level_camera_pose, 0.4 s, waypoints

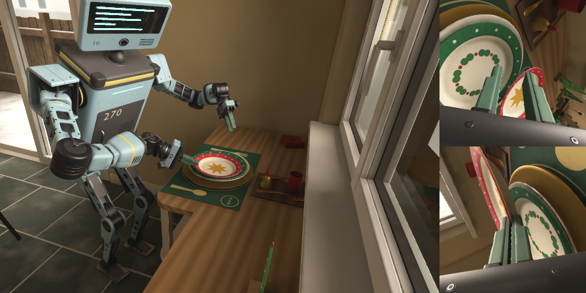R -72 556 961, 90 43 8, -42 90 -3, 1. L 85 485 1199, 31 71 -63, 31 -70 -64, 26. Base. Camera 670, 2 44 90, 100 -5 0
R482639490590543508458590497001 L521621550531571437531430436026 B500500500

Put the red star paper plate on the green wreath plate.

R484643513588543518457590492000
